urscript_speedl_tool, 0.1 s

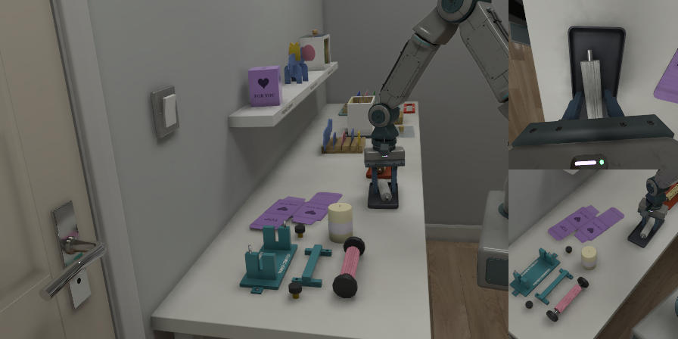R 342 522 1396, 0 100 1, -99 0 14, 41. Base. Camera 543, -3 30 96, 100 8 0

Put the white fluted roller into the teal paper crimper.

speedl(in_tool([0.000, 0.000, 0.000, 0.00, 0.00, 0.00]), a=5)
rq_move(255)
set_base([0.000, 0.000, 0.00])
